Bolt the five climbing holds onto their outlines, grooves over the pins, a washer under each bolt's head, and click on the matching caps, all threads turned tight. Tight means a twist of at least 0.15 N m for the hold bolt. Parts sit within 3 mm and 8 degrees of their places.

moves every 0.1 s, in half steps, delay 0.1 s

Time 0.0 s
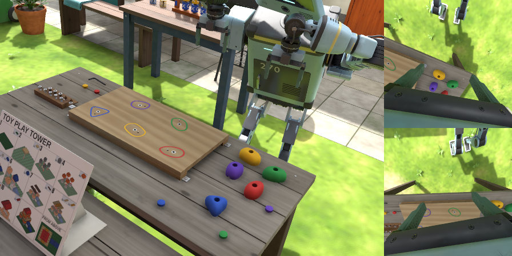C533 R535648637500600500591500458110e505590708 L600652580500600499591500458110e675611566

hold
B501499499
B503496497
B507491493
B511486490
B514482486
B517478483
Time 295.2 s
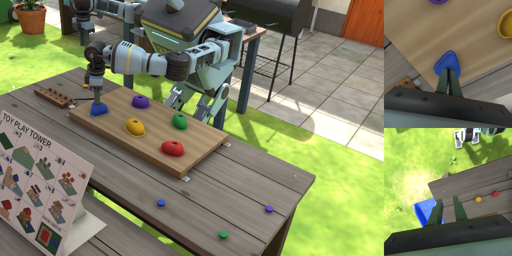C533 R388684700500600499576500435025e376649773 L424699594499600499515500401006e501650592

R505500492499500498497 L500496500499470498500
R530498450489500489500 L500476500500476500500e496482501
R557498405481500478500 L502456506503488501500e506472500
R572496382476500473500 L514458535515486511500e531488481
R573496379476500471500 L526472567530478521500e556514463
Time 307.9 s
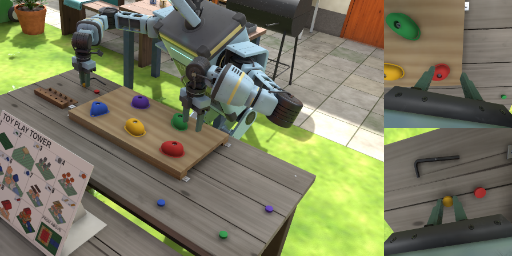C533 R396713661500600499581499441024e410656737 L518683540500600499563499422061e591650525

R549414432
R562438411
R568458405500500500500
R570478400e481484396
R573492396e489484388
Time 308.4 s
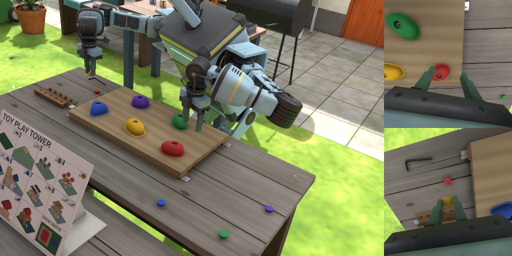C533 R410692641500600500581500441024e404649714 L518683540500600499563499422061e591650524

R576500393e497486381
R576502393
R577502395
R576498393
R576502393
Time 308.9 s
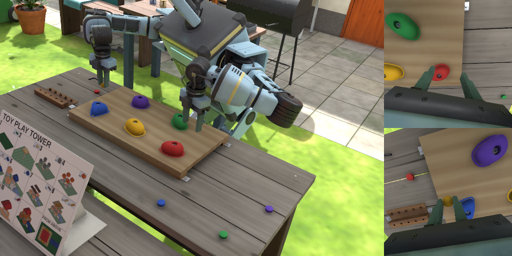C533 R431692612501600500581499441024e406647681 L518683540500600499563499422061e591650525

R575502396e544490386
R575500396e553490389
R575498396e562490394
R575500396e571496397
R570500400e576496408
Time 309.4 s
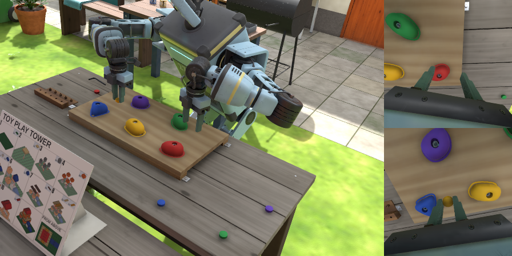C533 R451692584501600500581499441024e421645651 L518683540500600499563499422061e591650525

R560500417e572496425
R547500432e562496444
R531498453
R518502474
R508498486
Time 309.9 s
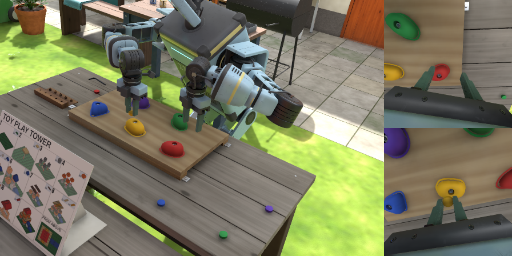C533 R464692565501600500581499441024e436644636 L519683540500600499563499422061e591650525

hold
R500500500
hold
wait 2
R505524509
R511546517
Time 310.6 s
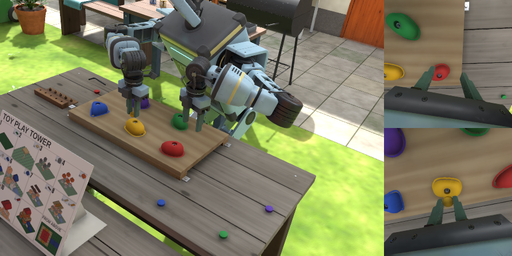C533 R465692564501600499581499441024e435645636 L518683540500600499563499422061e591650525

R510544513
R502528506
R500512500
R500504500
hold
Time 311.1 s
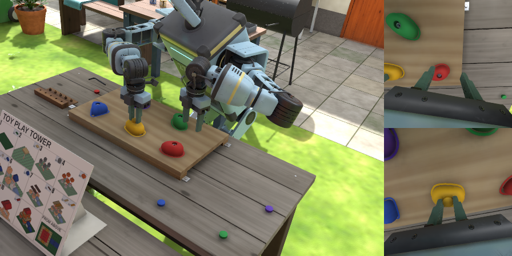C533 R466700567501600499581499441024e434649637 L519683540500600499563499422061e591650525

hold
R500508500
R500514500
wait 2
R500506500
R500500500
R500498500
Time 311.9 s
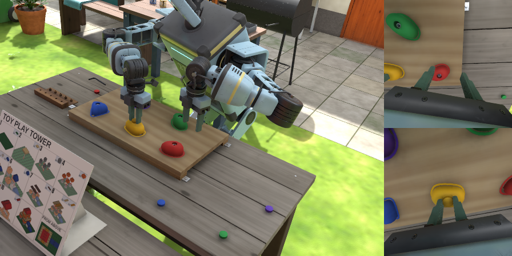C533 R466700567501600499581499441024e434649637 L519683540500600499563499422061e591650525

R500496500
hold
hold
R500496500500500500512 L539508463500500500480
R496492506500500500538 L579516428
R483474533501502502500e472478526 L599520412
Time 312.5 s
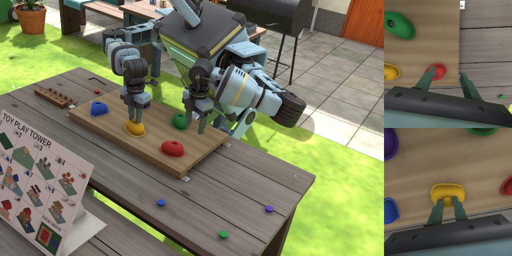C533 R466699567501600499581498441039e434649637 L526685532500600500563500422045e601651528

R467462564500504500500 L595520414
R450466592500508500500 L593520412
R442482611502508499500 L593520412
R441486618502508499500e425496604 L594520412e548502541
R441488618502508499500e431494610 L595520414e539502534
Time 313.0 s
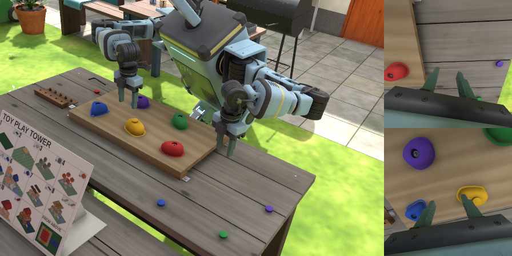C533 R454692591501600499577499437062e416645658 L552690509500600500563500422041e620650541

R441488618502508499500e442496615 L593520414e527504524
R441486618502508499500 L593524412e518498519
R439488618500508500500 L588538416e511498511
R441488618502510499500 L584550422e503500503
R441486618502510499500 L574562430
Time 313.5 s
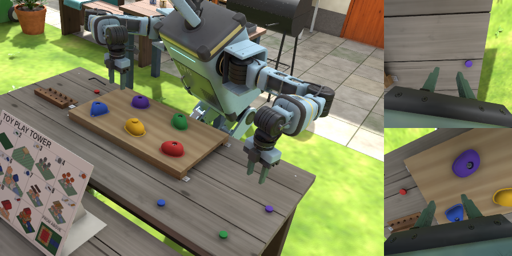C533 R440689619500600498573498432062e405645684 L574698489500600500563500422041e625650546

R441486618502508499500 L560566440
R439488618502508499500 L537556462
R441488618502508499500 L515540483
R444488610502508499500e527502625 L500522496
R450490599501506502500e534500609
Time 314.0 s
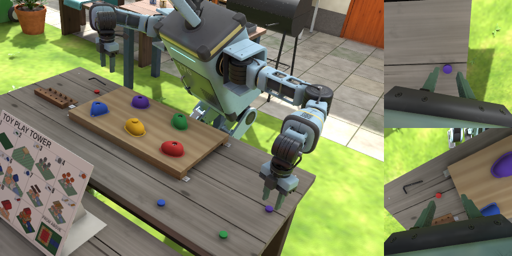C533 R424686650501600499567499426062e405647720 L586711478500600500562500422041e624650545

R460492580501506502500
R470494561
R479496540502504499500
R486498525
R494498511
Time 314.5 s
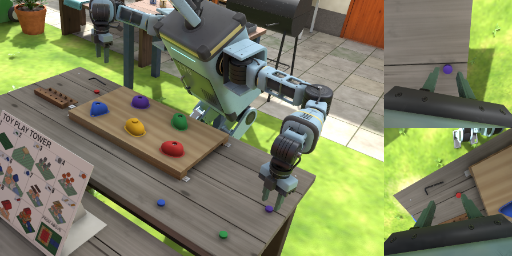C533 R416684667500600499564499423062e413648742 L585712478500600500562500422041e624650545

hold
hold
hold
L500514500
L500526500
L500528500
